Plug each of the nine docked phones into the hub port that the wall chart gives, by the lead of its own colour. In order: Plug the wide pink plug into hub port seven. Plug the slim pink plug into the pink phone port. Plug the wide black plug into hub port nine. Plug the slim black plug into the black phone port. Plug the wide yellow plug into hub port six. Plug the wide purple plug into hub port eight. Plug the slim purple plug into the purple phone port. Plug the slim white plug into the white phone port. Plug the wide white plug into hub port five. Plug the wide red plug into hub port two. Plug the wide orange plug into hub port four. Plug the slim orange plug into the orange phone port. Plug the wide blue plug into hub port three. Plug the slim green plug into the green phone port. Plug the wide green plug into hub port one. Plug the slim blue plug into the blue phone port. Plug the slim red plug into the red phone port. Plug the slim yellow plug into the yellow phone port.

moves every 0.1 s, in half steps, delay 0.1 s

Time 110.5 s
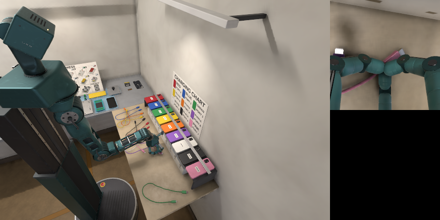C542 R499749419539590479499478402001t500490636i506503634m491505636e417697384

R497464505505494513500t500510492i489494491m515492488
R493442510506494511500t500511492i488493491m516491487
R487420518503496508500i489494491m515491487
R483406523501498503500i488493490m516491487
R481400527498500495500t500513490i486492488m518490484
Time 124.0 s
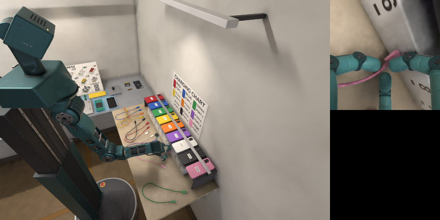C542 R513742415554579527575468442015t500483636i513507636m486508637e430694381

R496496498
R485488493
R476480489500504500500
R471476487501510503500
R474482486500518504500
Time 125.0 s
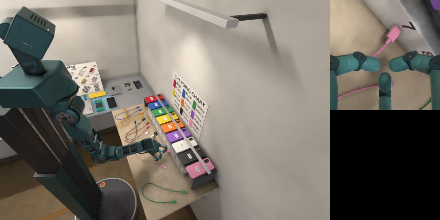C542 R506736408555583510556473421015t500484636i513508636m486508636e420697380

R493502472499538506500
R496502476500538504500
R496506480502536505500
R494508484501536507500
R494510484499536506500
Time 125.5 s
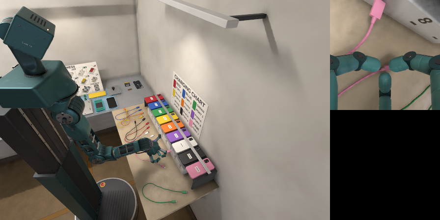C542 R504738401551586493527476407015t500484636i513508636m486508636e415697380

R494512484499536506500
R493514481501536507500
R493514481502532505500
R496510485501524503500
R497506492499516502500
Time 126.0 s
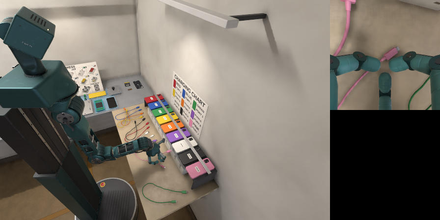C542 R502741395541589478497478403015t500484636i513508636m486508636e414698380

R497504497499510502500
hold
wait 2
R501502498
Re498486499
Re498474499
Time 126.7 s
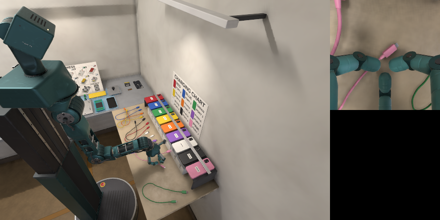C542 R502742394539589476491477403015t500484636i513508636m486508636e414698380

Re496468498
Re496466498
Re498464499
Re498466499
Re500470500
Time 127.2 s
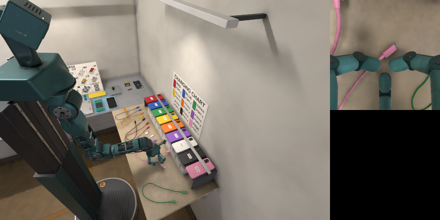C542 R502742394539589476491477403015t500484636i513508636m486508636e413689380

R499498502e500478500
Re500486500
R500498500
hold
hold
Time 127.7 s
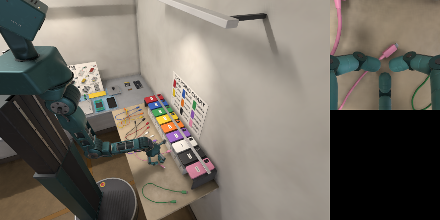C542 R502742395539589476492477403015t500484636i513508636m486508636e413684380

hold
R507514494
R515526491500498500500
R515528491
R510524493
R506518496
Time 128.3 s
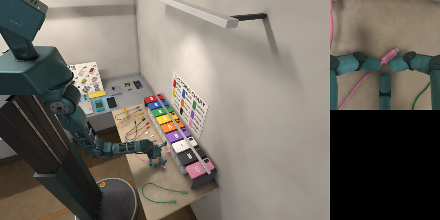C542 R504746393539589476492477403015t500484636i513508636m486508636e415684380

R505512498
hold
R501502498
hold
hold
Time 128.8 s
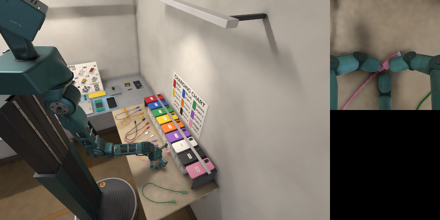C542 R505749392539589476492477403015t500484636i513508636m486508636e416684380

hold
hold
R499502502
hold
R500500500
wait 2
Rm500500501
hold
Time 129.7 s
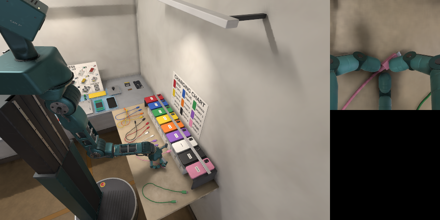C542 R505749392539589476492477403015t500484636i513508636m486508637e417684380

hold
Ri499500500m501500500
R499502502502498501500t500505500i496498500m505497500
hold
Rt500505500
R502502501t500503498i495497497m505497497
Rt500507495i489494492m510494492
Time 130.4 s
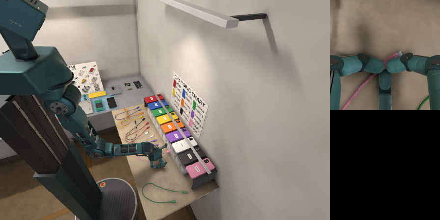C542 R505749393539589477493478403006t500489636i509505636m490506637e417684380

R500502500t500501500i500500501m500500499
R500502500
Rt500500501i503502503m499500500
Ri503502502
hold
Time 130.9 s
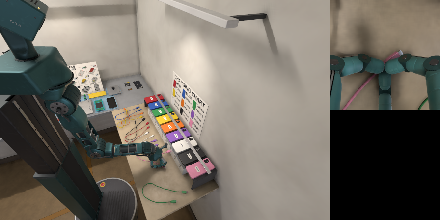C542 R505750393539589477493478403004t500489637i508505636m491505636e417684380

Rm500500501
R500500500500498500500i498499501
R501492498500496500500i496498500
R503482493500492500500i495497500
R511468485501484498500i495497499m500500499
R519458478500476496500t500504497i496498496m505497496
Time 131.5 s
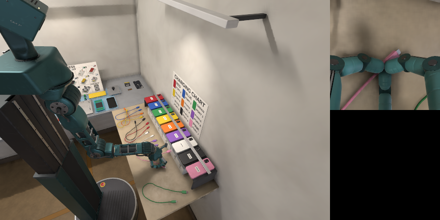C542 R505748392539589478497478403003t500489637i507504637m490506637e417684380

R525458470499470497500t500510493i490494490m513492490
R527464464499468497500t500514489i485491484m518490484
R534468460499468497500t500514489i485491485m519489483
R532472460499470497500t500515488i484491484m519489482
R532474460499470497500i483490483m520488481
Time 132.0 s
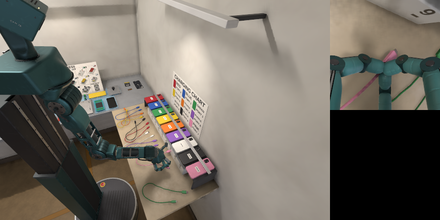C542 R512738384547588490522477405000t500490636i505503635m491505637e423683377

R532476460499470497500t500512491i487492488m516491486
R534476460499470497500
R534476460499470497500t500514490i486492486m518490484
R535476461499468497500t500511492i488493489m515491487
R533476462501468498500t500512491i487493488m516491486
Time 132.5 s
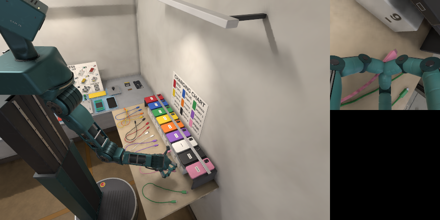C542 R521731374550586504548476415000t500490636i505503635m491505637e436679371

R533474462501470498500t500512492i488493489m515491487
R534474460499470497500
R535476463499472497500
R533478471499476497500
R527484484498484499500
